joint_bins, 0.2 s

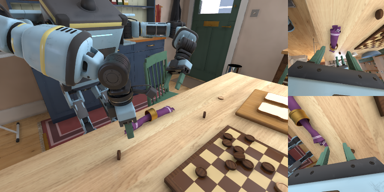R joints 133 27 -120 81 -66 64 -18, 586 -156 70, -3 15 -99, 89 -45 -10, 43. L joints 120 51 -99 104 -67 44 -65, 540 133 112, 14 -66 -73, 94 -14 31, 67. Torso joints 361. Base. Camera 882 -373 388, -63 61 -48, 70 71 -1

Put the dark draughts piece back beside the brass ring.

135 129 116 122 124 133 140 100 130 145 135 125 142 144 108 155 127 128 128 128
